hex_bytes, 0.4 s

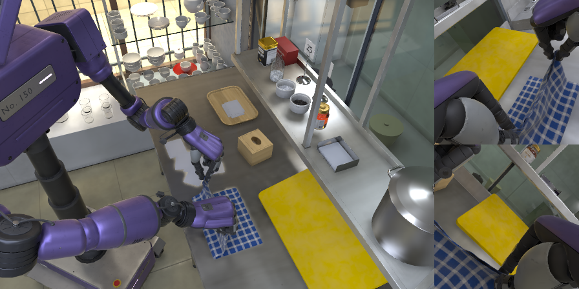R 22 1290 754, 30 95 -2, 88 -27 40, 0, tips 26 68 219, 29 93 221, 11 79 109, -17 75 98, -39 73 89. L -68 1282 1014, -7 99 -13, -97 -4 25, 0, tips 26 -67 219, 29 -93 221, 11 -79 109, -18 -76 98, -39 -73 89. Camera 1476, -1 73 69, 100 1 0

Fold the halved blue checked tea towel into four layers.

83294DA21800800800FFF8008008008008008008008008008008008008008008006BE66B986800800800FFF800800800800800800800800800800800800800800800
